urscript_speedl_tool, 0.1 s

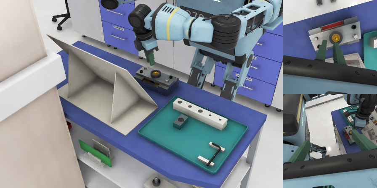R -30 490 1349, 62 46 -64, -71 -3 -71, 110. L -4 722 1100, 15 99 7, 42 1 -91, 18. Base. Camera 839, -4 63 77, 100 6 0

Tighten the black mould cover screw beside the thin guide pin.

speedl(in_tool([0.000, 0.000, 0.000, 0.00, 0.00, 0.00]), a=5) # right
rq_move(0) # right
speedl(in_tool([0.050, 0.052, -0.023, 0.39, 0.46, -1.22]), a=5) # left
rq_move(121) # left
set_base([0.000, 0.000, 0.00])
